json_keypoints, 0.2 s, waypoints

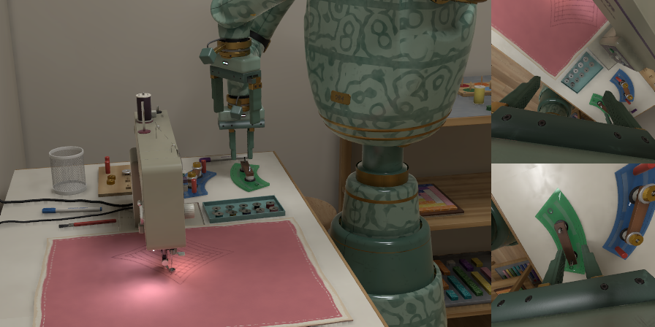R 223 -264 63, -1 -1 -100, 85 -53 0, 30. L 409 -43 252, 0 0 -100, 0 -100 0, 110. Base. Camera 1397 1222 696, -59 -74 -33, -78 63 -2
{"right": {"points": [223.4, -262.8, 183.0, 201.5, -250.8, 63.0, 243.7, -277.3, 63.0]}, "left": {"points": [409.5, -43.1, 372.0, 409.2, -107.9, 251.9, 409.2, 22.1, 252.0]}, "base": [0.0, 0.0, 0.000]}

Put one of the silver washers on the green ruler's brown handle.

{"right": {"points": [270.8, -309.8, 195.3, 252.9, -292.4, 75.3, 286.4, -329.3, 75.3]}, "left": {"points": [409.6, -43.6, 371.9, 409.6, -108.6, 251.9, 409.6, 21.4, 251.9]}, "base": [0.2, -0.4, 0.000]}
